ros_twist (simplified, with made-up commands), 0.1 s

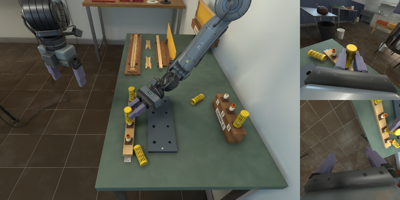R 392 36 221, 0 0 -100, 0 100 0, 94. L 373 248 97, 80 -53 -27, -55 -84 1, 25. Base. Camera 732 436 576, -67 -20 -71, -31 95 3

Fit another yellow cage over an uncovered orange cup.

right_twist: {linear: {x: 0.000, y: 0.000, z: 0.000}, angular: {x: 0.00, y: 0.00, z: 0.00}}
right_gripper: {position: 0.094}
left_twist: {linear: {x: 0.003, y: 0.002, z: -0.057}, angular: {x: 0.00, y: 0.00, z: 0.00}}
left_gripper: {position: 0.000}
cmd_vel: {linear: {x: 0.000, y: 0.000}, angular: {z: 0.00}}
